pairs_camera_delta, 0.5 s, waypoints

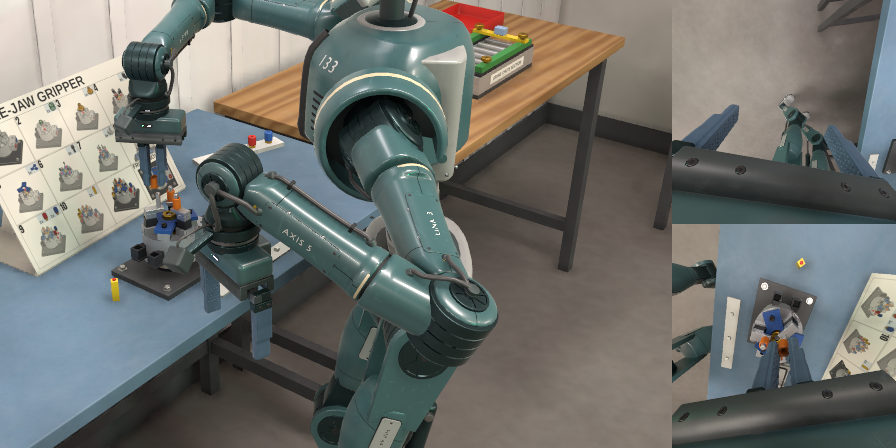R -312 -80 1682, -2 88 48, -100 -6 6, 13. L -125 126 1226, -2 87 49, -58 -41 71, 110. Base. Camera 945, 3 -87 -48

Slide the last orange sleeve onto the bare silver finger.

R: position x=-1 y=+4 z=+4 rotation rx=-0.2 ry=+0.5 rz=+0.6 grip=-3 | L: position x=+0 y=+0 z=+0 rotation rx=+0.2 ry=+0.3 rz=+0.6 | base forward=-1 left=+0 turn_left=+0.0
